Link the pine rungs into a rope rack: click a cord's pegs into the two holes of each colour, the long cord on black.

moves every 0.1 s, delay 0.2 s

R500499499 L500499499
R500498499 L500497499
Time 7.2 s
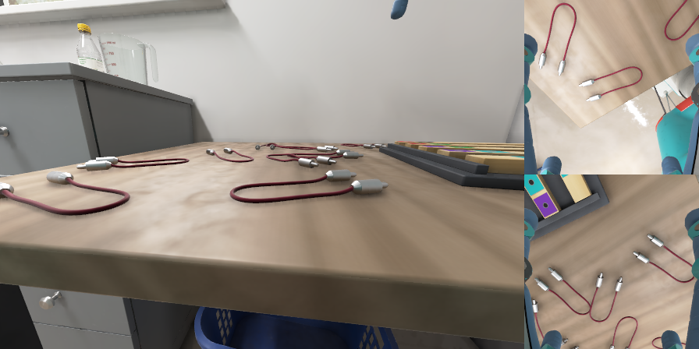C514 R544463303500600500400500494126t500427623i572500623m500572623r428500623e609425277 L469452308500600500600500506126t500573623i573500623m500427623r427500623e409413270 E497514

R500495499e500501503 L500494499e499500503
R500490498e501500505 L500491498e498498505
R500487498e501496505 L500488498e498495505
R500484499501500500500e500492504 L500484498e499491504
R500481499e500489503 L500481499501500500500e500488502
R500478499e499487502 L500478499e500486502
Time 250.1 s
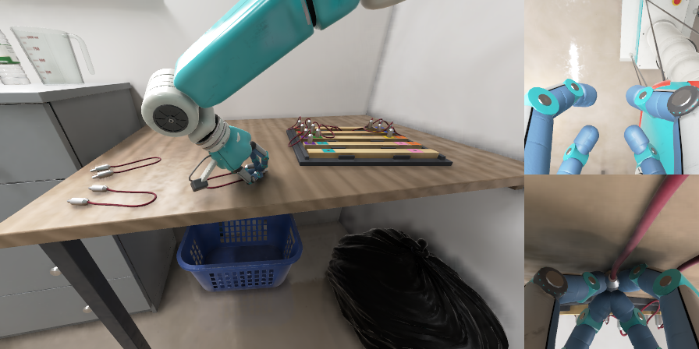C528 R497547345554571546492450586002t500489620i513500621m500504616r495500617e529472308 L422475248504599483551512585034t500524623i524500623m500476623r476500623e370425205 E486529

hold
hold
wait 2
R500495498
R500487499499499500500
R500473501497496498500t500527477i460500458m500471469r530500468e504477501
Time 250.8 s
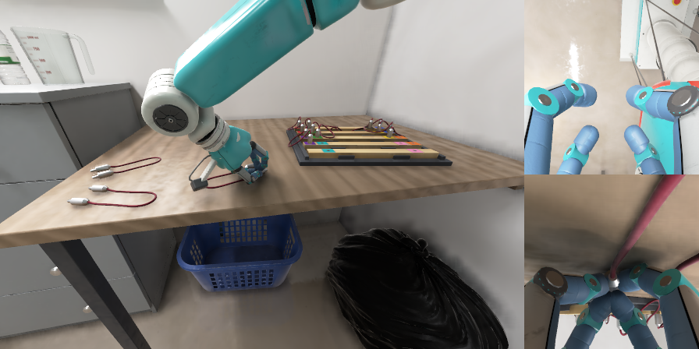C528 R497547345554571546492450586002t500489620i513500621m500504616r495500617e529472308 L422475248504599483551512585034t500524623i524500623m500476623r476500623e370425205 E486529

R500462501494490496500t500523482i464500467m500475477r526500476
R500457502489481493500t500520485i467500472m500478481r523500480
R499457503484472490500
R499458503482466488500
R498457503481462487500t500522483i465500468m500476478r525500477
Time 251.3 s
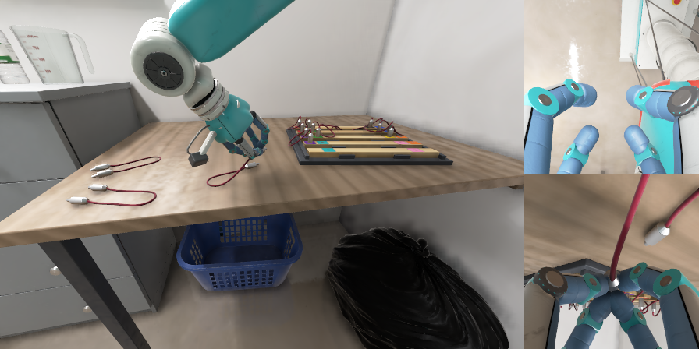C528 R497532345550572548475460588002t500489620i514500621m500504616r495500617e533459309 L422474248505599483551512585034t500524623i524500623m500476623r476500623e370425204 E486529

R499458503483461485500t500525480i462500463m500473473r528500472e520468498
R499458504485460484500t500527477i460500457m500470468r531500467e519469496
R498458504486460484500t500529474i459500453m500469465r532500464e519473496
R498458503487459483500e520475495
R498458502488455481500t500526478i461500460m500472471r529500470e521476494
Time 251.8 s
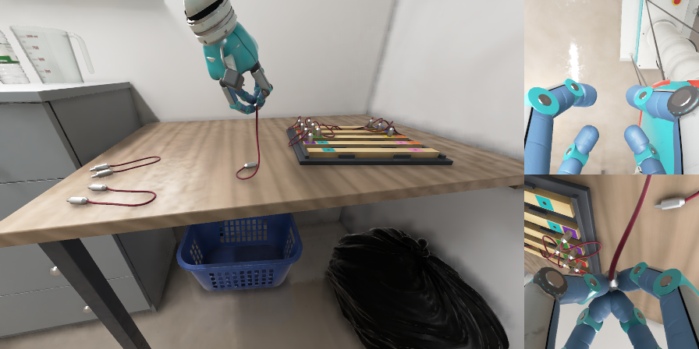C528 R496509348534577553416499555002t500489620i514500621m500504616r495500617e544442309 L422474248505598483551512585034t500524623i524500623m500476623r476500623e370425204 E486529

R497459501490453480500t500528474i459500453m500469465r531500464e521479494
R496460500492450478500t500526479i461500460m500472471r529500470e520481494
R495464499495450477500t500528474i459500453m500469465r531500464e519484494
R494475496497456480500e515489495
R494485494499462482500e511493497
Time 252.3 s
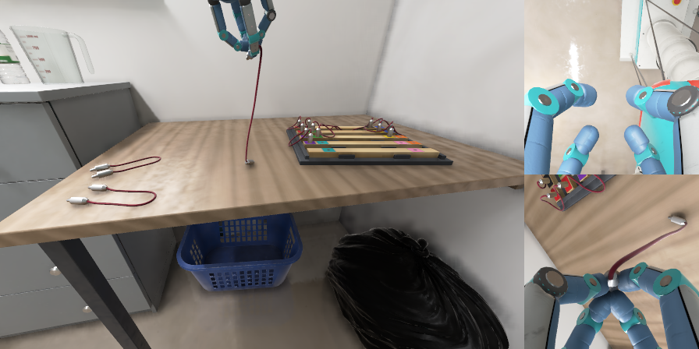C528 R493486349513580559416540464002t500489620i514500621m500504616r495500617e557428305 L422474248504599483551512585034t500524623i524500623m500476623r476500623e370425204 E486529

R493493492501467484500t500527477i460500458m500471469r530500468e508495498
R493496491502468485500t500523483i464500467m500475477r526500476
R493499490503468484500t500520485i467500471m500478481r523500480
R493499490504468484500
R493499491504470484500
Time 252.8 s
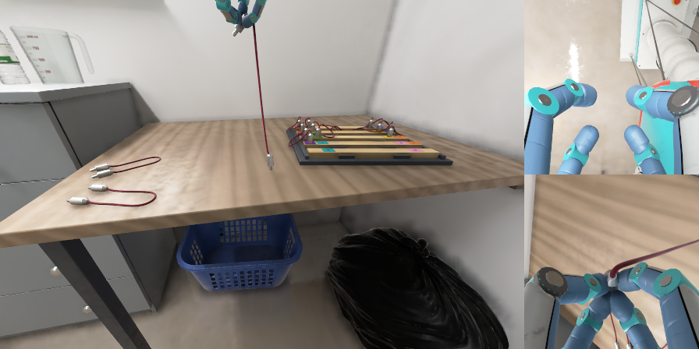C528 R489480345497578562474560424002t500489620i514500621m500504616r495500617e562425304 L422474248504599483551512585034t500524623i524500623m500476623r476500623e370425204 E486529

R493501491505472485500
R494510492507471485500e503500500
R498519493508470484500e505503502
R510525494508470483500e514505504
R523526496508473484500e525506504
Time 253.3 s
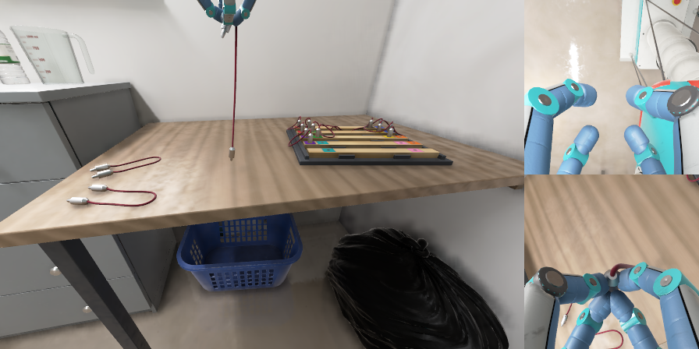C528 R485482341485575565529566431002t500489620i514500621m500504616r495500617e563425304 L422475248504599483551512585034t500524623i524500623m500476623r476500623e370425205 E486529

R537520497507479488500e538505501
R547514498506485492500e548503496
R552510500504489494500
R554510500503491495500
R554510501503492495500
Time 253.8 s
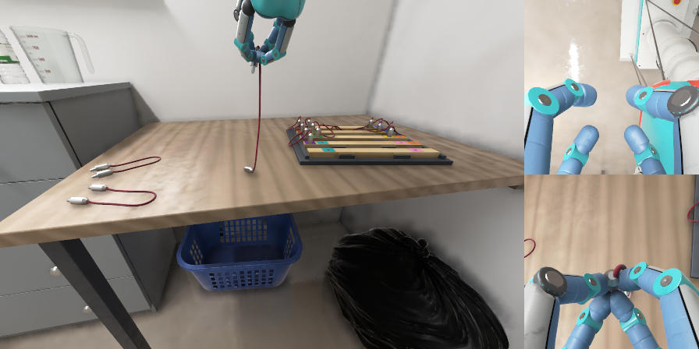C528 R502495340474570566572560465002t500489620i514500621m500504616r495500617e585428304 L422474248505599483551512585034t500524623i524500623m500476623r476500623e370425204 E486529

R554513502503493495500
R549519506503493496500
R543526510503494496500
R536534516503495496500
R530540520503495497500
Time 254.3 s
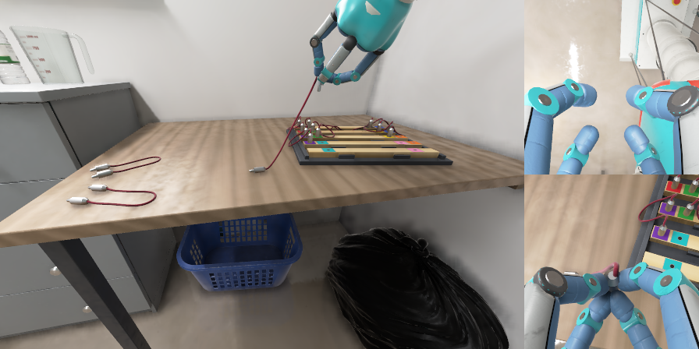C528 R528502342470569566580556478002t500489620i514500621m500504616r495500617e608434296 L422474248505599483551512585034t500524623i524500623m500476623r476500623e369425205 E486529

R527542521502495498500
R524538518502496498500
R518528513502497498500
R511516508
R505506504500499499500
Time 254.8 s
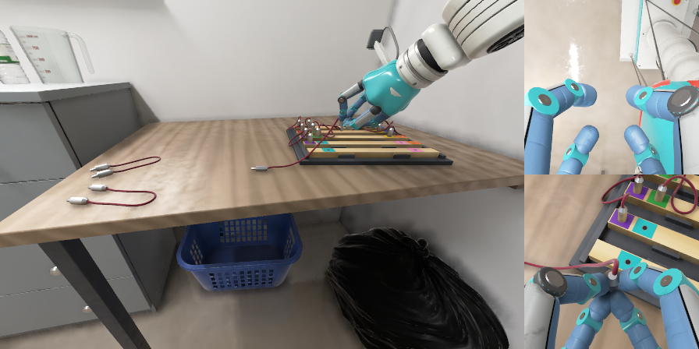C528 R545523352468568567585551488002t500489620i514500621m500504616r495500617e618447295 L422474248504599483551512585034t500524623i524500623m500476623r476500623e369425204 E486529

R502501501
hold
hold
hold
hold
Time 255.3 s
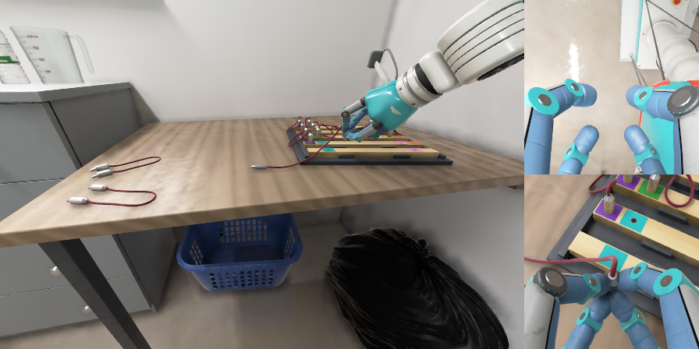C528 R548528354468568566586550491002t500489620i514500621m500504616r495500617e619450295 L422474248504599483551512585034t500524623i524500623m500476623r476500623e370425204 E486529

hold
hold
hold
hold
hold
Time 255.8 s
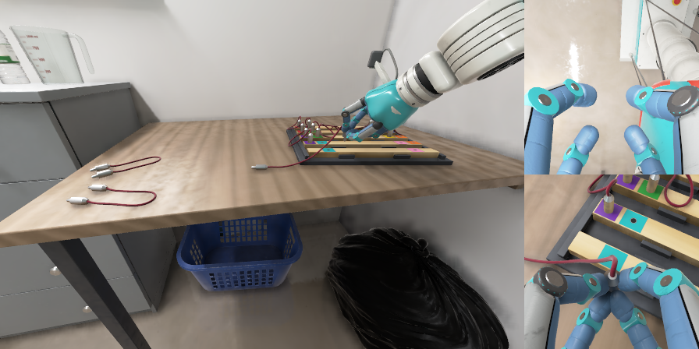C528 R548528354468568566586550490002t500489620i514500621m500504616r495500617e619450295 L422474248504599483551512585034t500524623i524500623m500476623r476500623e370425204 E486529

hold
R495504511502501501500
R490510521503501502500
R489514523503500502500
R491514518502500502500
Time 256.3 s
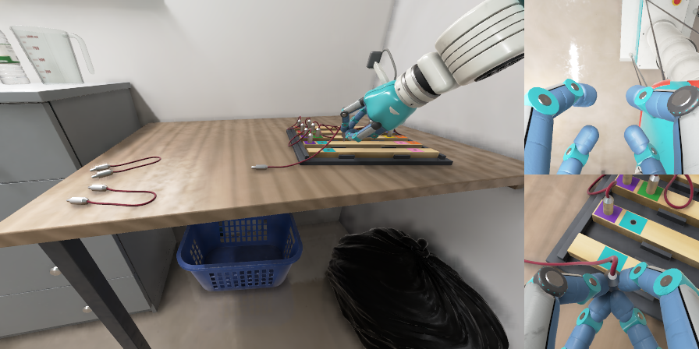C528 R546530358468566568585551491002t500489620i514500621m500504616r495500617e616453299 L422474248504599483551512585034t500524623i524500623m500476623r476500623e369425205 E486529

R495511509
R499508502
R501507499
R500507499
R500506499
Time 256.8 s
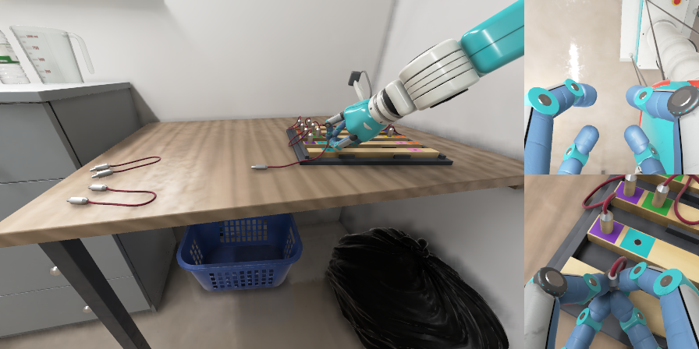C528 R543536364467564569584553492002t500489620i514500621m500504616r495500617e613458302 L422474248504599483551512585034t500524623i524500623m500476623r476500623e370425204 E486529

R500505499
R500504499500500500500t500523483i463500465m500474476r526500475
Rt500526479i460500459m500471471r529500470
Rt500528475i459500452m500469465r532500464
hold
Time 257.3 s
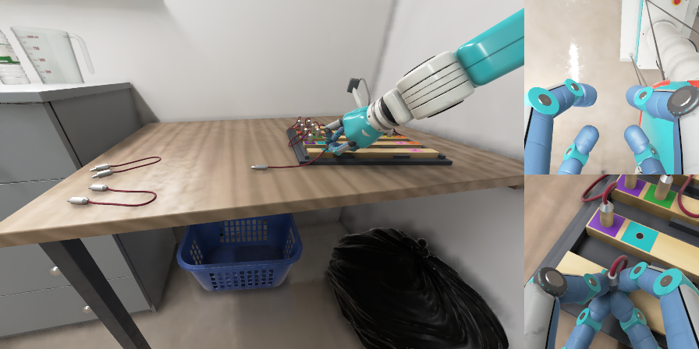C528 R543539364467563570584553492002t500489620i514500621m500504616r495500617e613460303 L422474248504599483551512585034t500524623i524500623m500476623r476500623e369425205 E486529

R501503500i459500453
R501505500
R500509499
R500511499
R501513499
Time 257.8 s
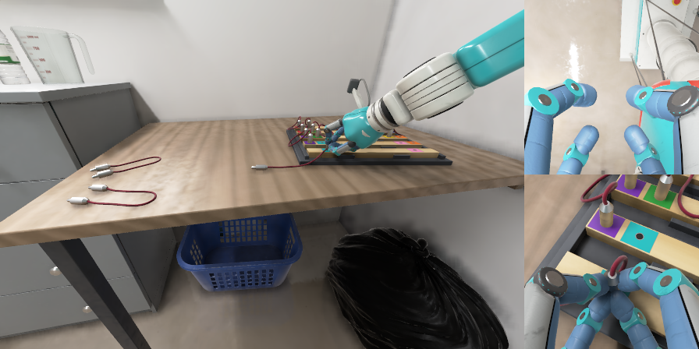C528 R543539364466563570584553492002t500489620i514500621m500504616r495500617e613461304 L422474248504599484551512585034t500524623i524500623m500476623r476500623e370425205 E486529

R501512499
R501512499
hold
R501510500
R501505500
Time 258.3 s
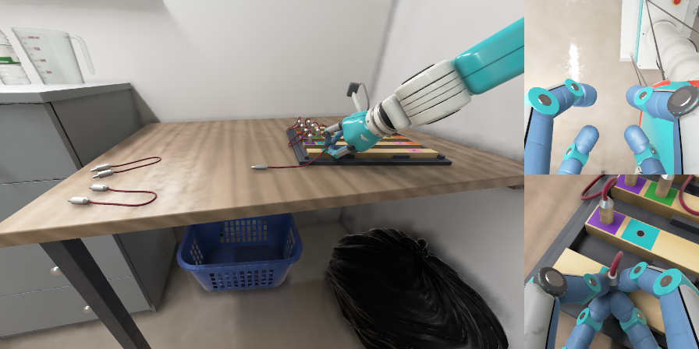C528 R543540364466562571584554493002t500489619i514500621m500504616r495500617e613463304 L422474248504599484551512585034t500524623i524500623m500476623r476500623e369425205 E486529

R501501499
hold
R500501500
hold
hold
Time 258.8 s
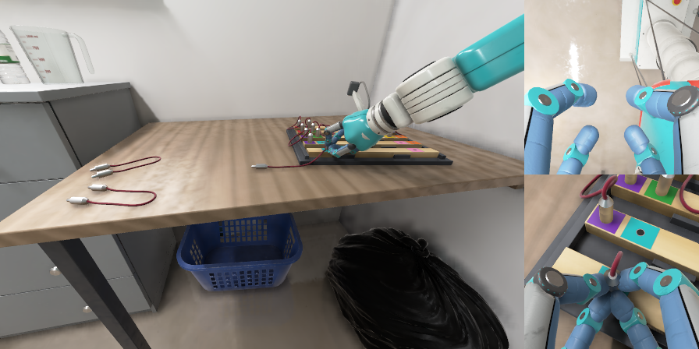C528 R543540364466563570584553492002t500489619i514500621m500504616r495500617e613461303 L422474248504599483551512585034t500524623i524500623m500476623r476500623e370425205 E486529

R500504500
R500507500
R500510499
R500512499
R501513499
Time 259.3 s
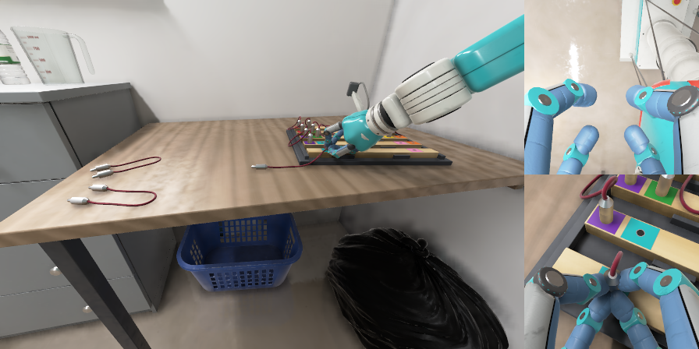C528 R543540364466563570584554493002t500489619i514500621m500504616r495500617e613462304 L422474248504599484551512585034t500524623i524500623m500476623r476500623e370425205 E486529

R501514500
hold
R500512499
R500506499
R501501499
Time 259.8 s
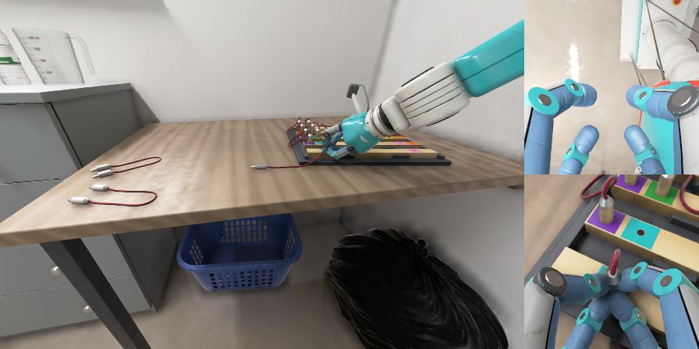C528 R543541365466562571584554493002t500489619i514500621m500504616r495500617e613463304 L422475248504599484551512585034t500524623i524500623m500476623r476500623e370425205 E486529

R501500500
hold
hold
R500500500t500516489i473500481m500481485r519500484
Rt500501500i499500500m500499500r501500500
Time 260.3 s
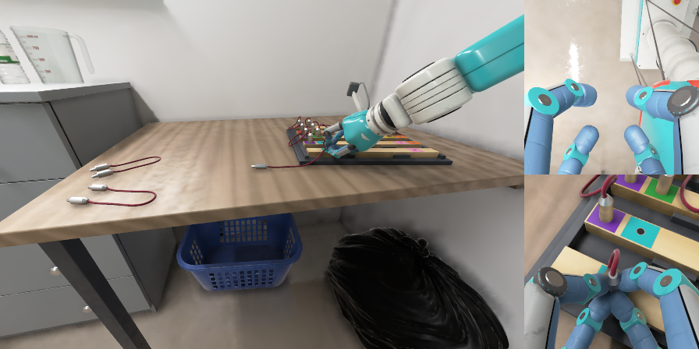C528 R543541364466563570584553492002t500489620i514500621m500504616r495500617e613462304 L422474248504599483551512585034t500524623i524500623m500476623r476500623e370425205 E486529

R500499500t500499500i501500500m500501500r499500500
R500498500t500497500i502500500m500502500r499500500
R500497500t500497500i502500499m500502499r498500499
R500495500t500493501i505500500m500508501r493500501
R499492501496504498500t500490502i507500500m500511503r489500503
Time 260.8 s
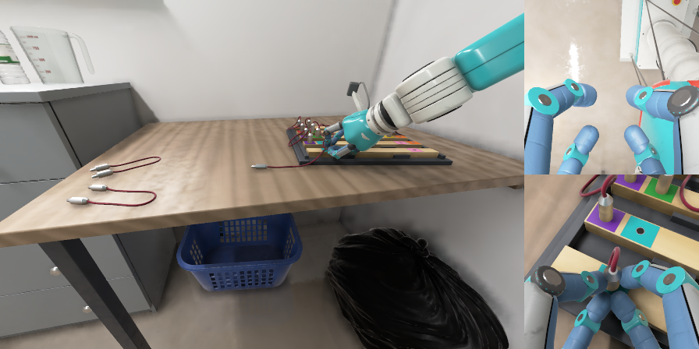C528 R543540364467564569584553492007t500486620i517500622m500507618r492500618e613461303 L422474248504599483551512585034t500524623i524500623m500476623r476500623e369425205 E486529

R498491502491508496500t500490503i507500501m500512505r489500504e481477508
R498491502486513495500t500495502i504500501m500510504r491500503e469467511
R499490503481518494500t500500501i501500501r494500502
R499489504480520494500t500501500e463471509
R498490504479519496500m500502501e475488507
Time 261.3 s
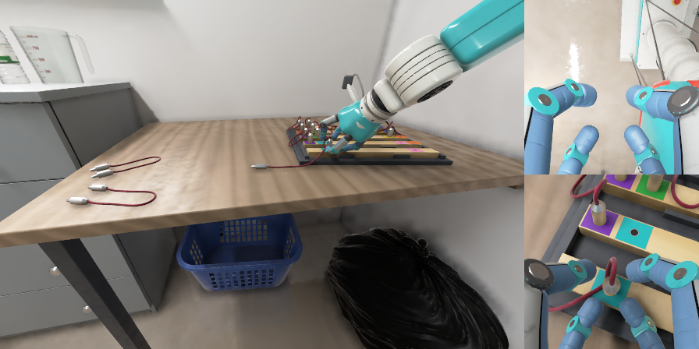C528 R543538365477573564585548476031t500475623i524500622m500520622r480500622e605452306 L422474248504599483551512585034t500524623i524500623m500476623r476500623e370425204 E486529

R499493502479518498500e483500507
R499496501483515499500r499500501
R498498500488510500500
R499499499493505500500
hold
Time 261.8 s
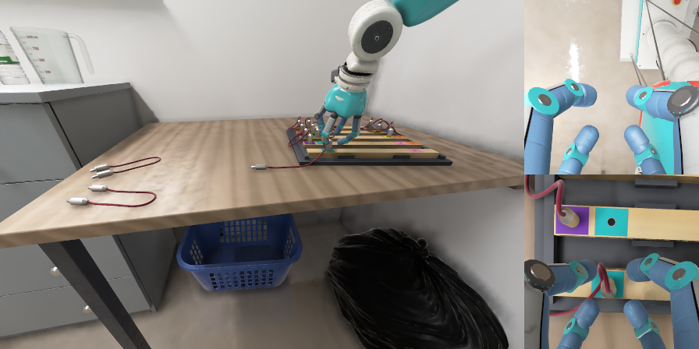C528 R543534366500593537572526436034t500476623i524500623m500523623r477500623e592445310 L422475248504599483551512585034t500524623i524500623m500476623r476500623e369425204 E486529

hold
hold
R500501499t500504500i495500500m500495500r506500500
R500503499
R500503499500499501500t500504500i495500500m500495500r506500500
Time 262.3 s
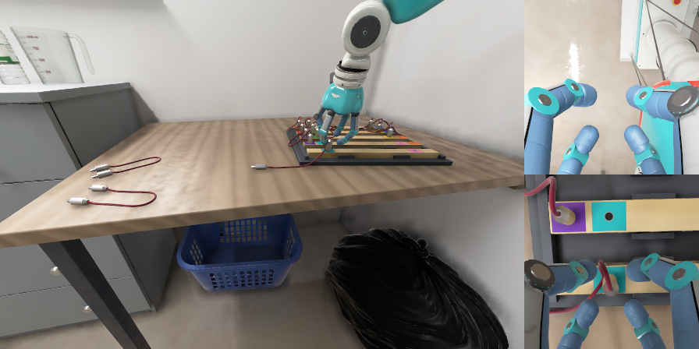C528 R542534366501595531569522431034t500476623i524500623m500523623r476500623e590446311 L422475248504599483551512585034t500524623i524500623m500476623r476500623e370425204 E486529

Rt500504500i495500500m500495500r506500499
Rt500504500i495500500m500495500r506500499
R501498499t500504500i495500500m500495500r506500500
Rt500504500i495500500m500495500
Rt500504500i495500500m500495500r505500500
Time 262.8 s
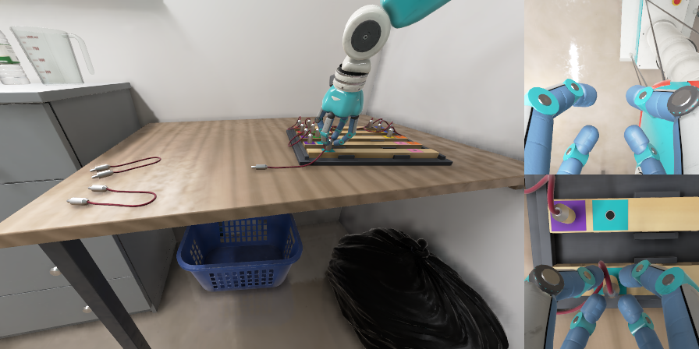C528 R542536366500595531570522432019t500483623i516500623m500516623r486500623e591447311 L422475248504599483551512585034t500524623i524500623m500476623r476500623e370425204 E486529

Rt500504501i494500500m500495500r500500499
Rt500504500i494500499m500494499r500500499
R500500500t500505500i494500500m500499500
R499502500t500506499i494500499m500500499
R498504500t500503499i496500499m500498499
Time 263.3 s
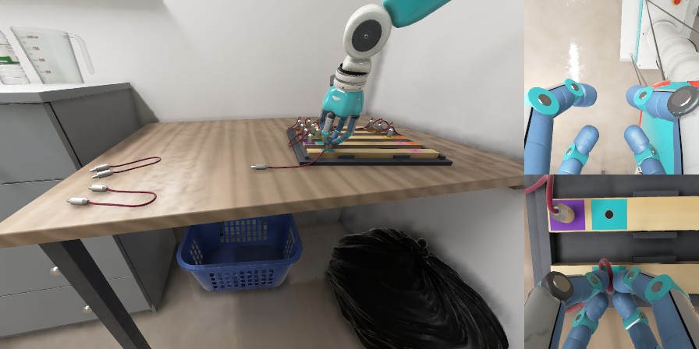C528 R543536366500595531570522432009t500489624i510500624m500511624r487500623e591447311 L422475248504599483551512585034t500524623i524500623m500476623r476500623e369425204 E486529

R499507499t500508495i487500492m500486493r511500495
R500508499t500509495i486500492m500484493r513500494
R500509499t500510494i485500491m500484492r513500493
Rt500511494i484500491m500484491r514500493
R500509498t500512494i483500490m500482490r515500492
